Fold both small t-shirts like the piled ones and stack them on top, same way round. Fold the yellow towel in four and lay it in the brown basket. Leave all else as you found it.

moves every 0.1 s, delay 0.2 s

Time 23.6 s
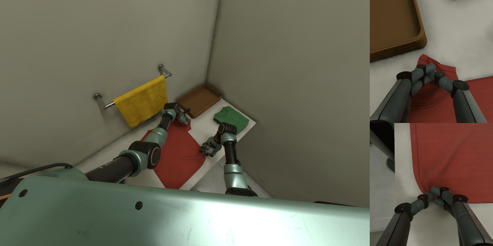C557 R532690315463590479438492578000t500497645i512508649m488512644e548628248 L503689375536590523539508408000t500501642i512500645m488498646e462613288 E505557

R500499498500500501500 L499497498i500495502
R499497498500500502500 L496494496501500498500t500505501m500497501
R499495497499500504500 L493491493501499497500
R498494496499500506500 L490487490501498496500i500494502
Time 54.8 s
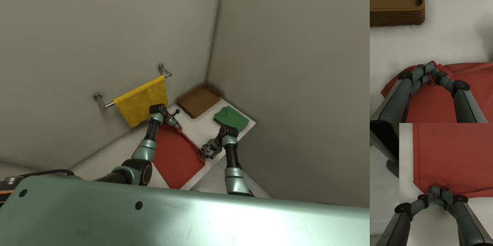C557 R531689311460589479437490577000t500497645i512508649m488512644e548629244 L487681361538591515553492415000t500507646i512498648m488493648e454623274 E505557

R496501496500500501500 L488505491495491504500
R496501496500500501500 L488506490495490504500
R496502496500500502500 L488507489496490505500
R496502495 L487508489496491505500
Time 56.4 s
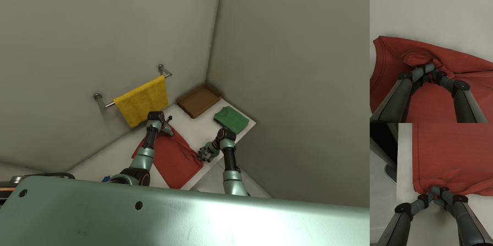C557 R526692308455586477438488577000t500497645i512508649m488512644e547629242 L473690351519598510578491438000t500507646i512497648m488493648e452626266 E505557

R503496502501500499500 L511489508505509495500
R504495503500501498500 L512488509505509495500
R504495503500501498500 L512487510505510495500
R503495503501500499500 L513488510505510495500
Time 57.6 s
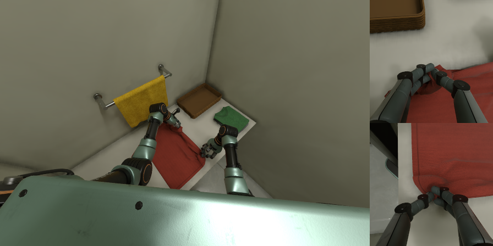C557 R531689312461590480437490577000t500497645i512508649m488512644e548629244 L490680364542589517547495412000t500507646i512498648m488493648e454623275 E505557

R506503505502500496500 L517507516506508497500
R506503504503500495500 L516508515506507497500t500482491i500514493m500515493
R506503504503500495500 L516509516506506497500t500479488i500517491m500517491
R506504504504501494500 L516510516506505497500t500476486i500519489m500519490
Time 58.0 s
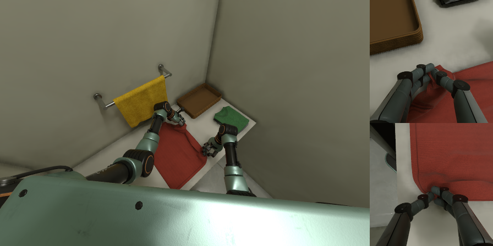C557 R534690315467593483437492577000t500497645i512508649m488512644e548629246 L497683371547586518536500407000t500507646i512498648m488494648e455619282 E505557

R505504504504501494500 L515510515506505497500t500474484i500521488m500521489
R503503503503500495500 L511509511505504497500t500471482i500523486m500523487
R503502502502500497500 L507506508504502498500t500469480i500525485m500525486
R502501500501500498500 L503502504t500471481i500523486m500523487
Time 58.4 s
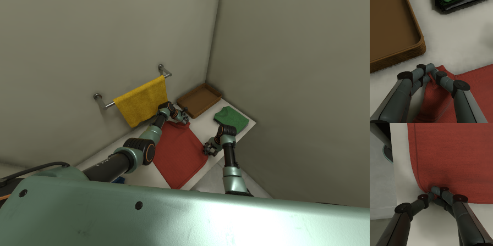C557 R537692317474596488437493577000t500497645i512508649m488512644e546629245 L504687378552583521529506404000t500506646i512498647m488494647e457612291 E505557

Lt500477487i500518490m500519491
Lt500482491i500514493m500514493
Lt500484492i500512494m500513494
hold
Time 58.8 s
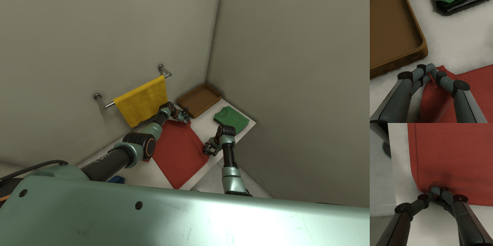C557 R537693318476596489436493577000t500497645i512508649m488512644e546628245 L506689379554581522528508404000t500506646i512499647m488494647e457609295 E505557

hold
Rt500511494i500485493m500499500
Rt500497498i500498496m500505501
Rt500482500i500512498m500511502
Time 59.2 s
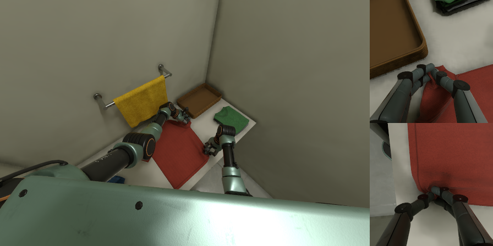C557 R537693318476596489436493577000t500497645i512508649m488512644e546628245 L506689379554581522528508404000t500507646i512498647m488494647e457609295 E505557

Rt500476501i500517498m500512502
Rt500476501i500519499m500510502
Rt500488500i500511500m500505501
Rt500496500
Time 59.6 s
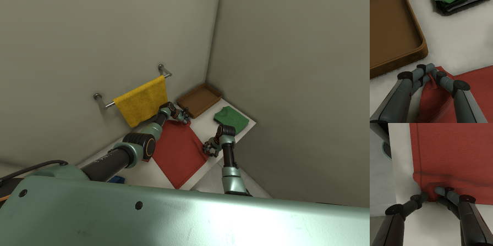C557 R537693318476596489436493577023t500480646i512518647m488522646e546628245 L506689380554581522528508404000t500507646i512498647m488494647e457609295 E505557

hold
Rt500501500
hold
hold
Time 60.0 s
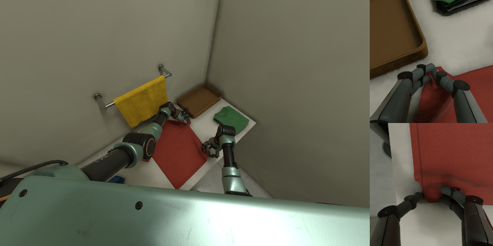C557 R537693318476596489436493577036t500473646i512526647m488525647e546628245 L506689380554581522528508404000t500507646i512498647m488494647e457609295 E505557

hold
hold
hold
hold
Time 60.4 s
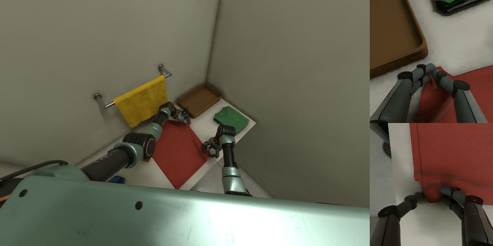C557 R537693318476596489436493577035t500473645i512526647m488525647e546628245 L506689380554581522528508404000t500507646i512498647m488494647e457609295 E505557

hold
hold
hold
hold
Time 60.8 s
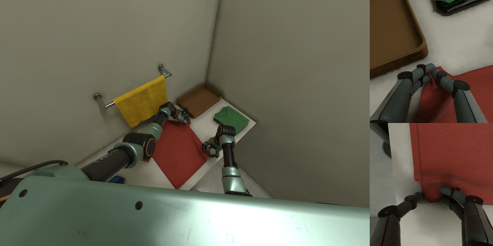C557 R537693318476596489436493577035t500473645i512526647m488525647e546628245 L506689380554581522528508404000t500507646i512498647m488494647e457609295 E505557

hold
hold
hold
hold
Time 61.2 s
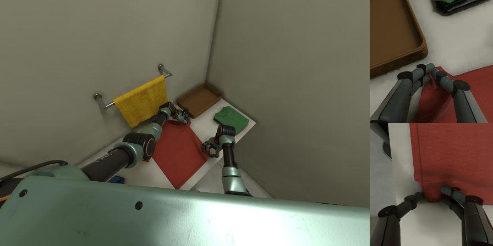C557 R537693318476596489436493577035t500473645i512526647m488525647e546628245 L506689379554581522528508404000t500507646i512498647m488494647e457609295 E505557

hold
hold
hold
hold
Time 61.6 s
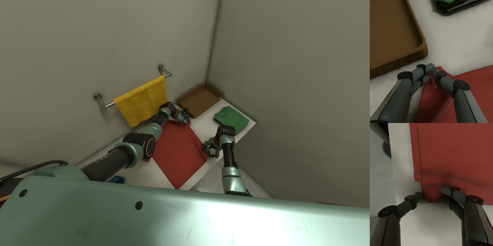C557 R537693318476596489436493577035t500473645i512526647m488525647e546628245 L506689380554581522528508404000t500507646i512498647m488494647e457609295 E505557

hold
hold
hold
hold
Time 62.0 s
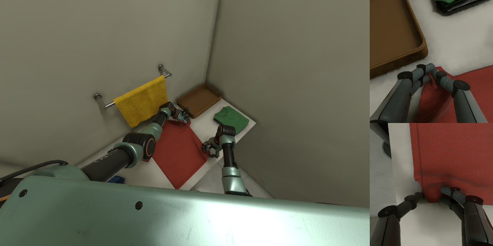C557 R537693318476596489436493577035t500473645i512526647m488525647e546628245 L506689380554581522528508404000t500507646i512498647m488494647e457609295 E505557

hold
hold
hold
hold
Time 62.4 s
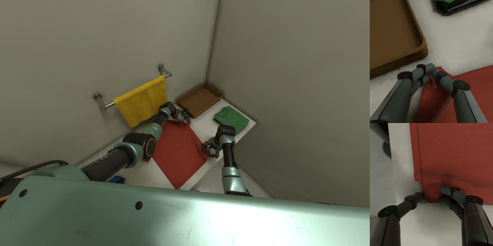C557 R537693318476596489436493577035t500473645i512526647m488525647e546628245 L506689379554581522528508404000t500507646i512498647m488494647e457609295 E505557

hold
hold
hold
hold
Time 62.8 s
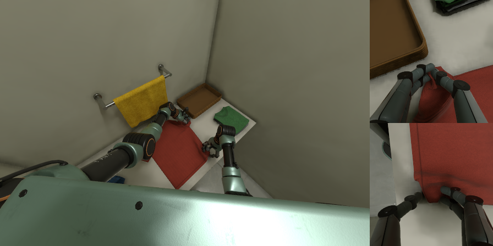C557 R537693318476596489436493577035t500473645i512526647m488525647e546628245 L506689380554581522528508404000t500507646i512498647m488494647e457609295 E505557

hold
hold
hold
hold
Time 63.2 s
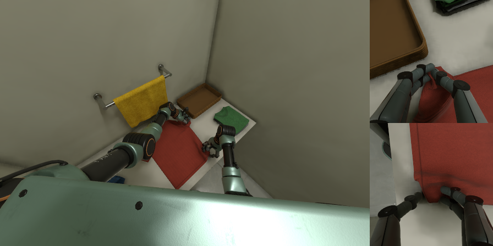C557 R537693318476596489436493577035t500473645i512526647m488525647e546628245 L506689380554581522528508404000t500507646i512498647m488494647e457609295 E505557

hold
hold
R501495500498500502500
R503490501496500503500
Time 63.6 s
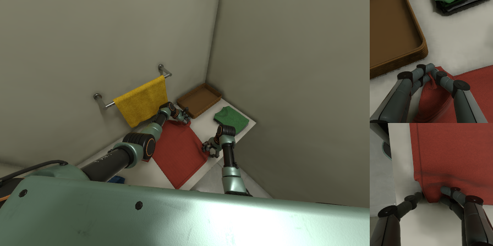C557 R537693318476596489436493577035t500473645i512526647m488525647e546628245 L506689379554581522528508404000t500507646i512498647m488494647e457609295 E505557

R506485502494503504500
R506484503493507504500
R507486502494512503500
R506489501496515502500
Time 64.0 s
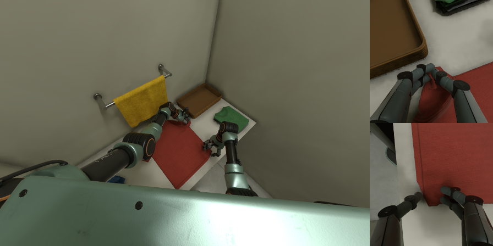C557 R539688318472594484439495579035t500473645i512526647m488525647e549628248 L506689379554581522528508404000t500507646i512498647m488494647e457609295 E505557

R505492499498517500500
R504494499499518499500
R504495499499518499500
R505495500499518499500
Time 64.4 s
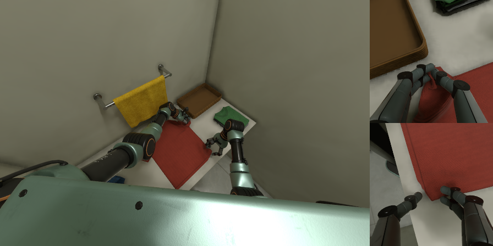C557 R541685319467593485458499591035t500473645i512526647m488525647e553629248 L505689379554581522528508404000t500507646i512498647m488494647e457609295 E505557

R505495500499518498500
R504495500499518498500
R503496499499518499500
R503497498499518500500
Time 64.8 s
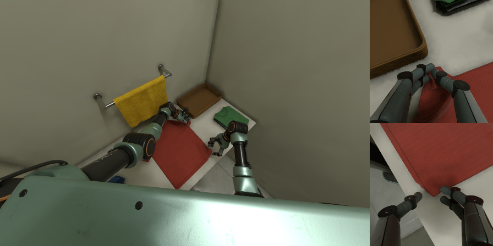C557 R543683320466594493482501598035t500473645i512526647m488525647e555629245 L506689379554581522528508404000t500507646i512498647m488494647e457609295 E505557

R503497499500518499500
R503497499500518499500
R502497499500519499500
R502498499500518500500
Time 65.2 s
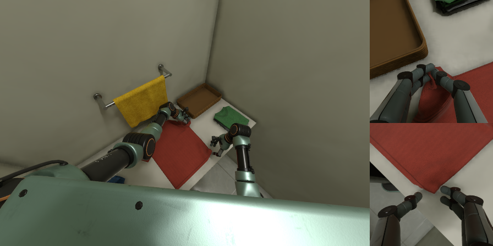C557 R544682320466594501508502600035t500473645i512526647m488525647e556630240 L506689380554581522528508404000t500507646i512498647m488494647e457609295 E505557

R501498499501518500500
R501499498501518500500
R501499498501518500500
R501499498501518500500
